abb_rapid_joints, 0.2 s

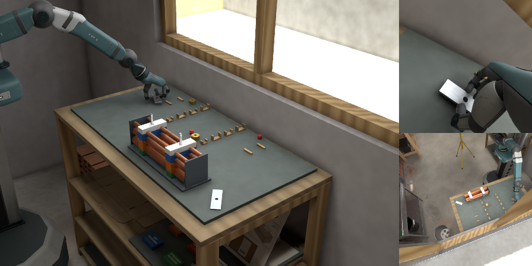R joints -77 64 67 12 10, 206 717 18, -10 4 -99, 36 93 0, 14, tips 18 26 107, 18 66 108, 6 44 68. Torso joints 611. Base. Camera 1824 -207 853, -72 51 -47, 58 81 -1
MoveAbsJ [-76.8,64.3,66.7,11.6,9.8], vmax, fine, tool0;
g_MoveTo 14.3;
Set_thumb [17.5,25.6,106.8];
Set_index [17.8,66.1,108.0];
Set_middle [6.4,43.8,68.2];
Set_torso [610.5];
Set_base [0.0,0.0,0.0];

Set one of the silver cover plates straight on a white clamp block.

MoveAbsJ [-75.1,60.5,70.3,11.8,9.8], vmax, fine, tool0;
g_MoveTo 0.0;
Set_thumb [17.4,31.5,104.8];
Set_index [18.8,57.5,104.5];
Set_middle [6.4,43.8,65.6];
Set_base [0.1,0.0,0.0];
